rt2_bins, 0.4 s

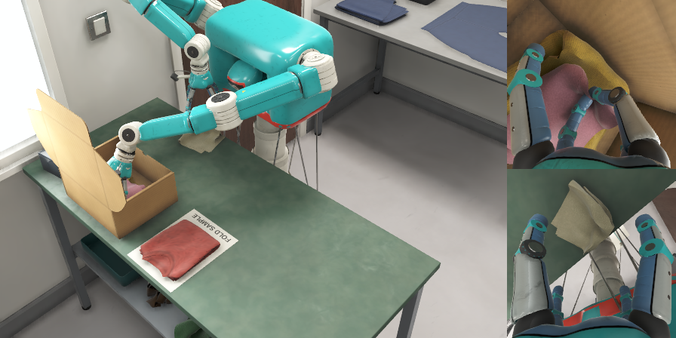R 225 -100 149, 0 1 -100, -100 -9 0, 126, tips 0 -73 123, 73 0 123, 0 73 123, -73 0 123. L 677 -14 58, 56 -2 -83, 82 7 56, 0, tips 0 4 122, 76 0 122, 0 -7 120, -75 0 122. Base. Camera 1192 1290 1257, -50 -58 -64, -74 67 -3

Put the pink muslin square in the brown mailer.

0 128 128 128 128 128 128 0 128 128 128 128 128 128 128 128 128 128 128 128 130 128 127 128 126 128 255 128 131 131 130 128 127 128 125 133 126 128 127 128 128 128
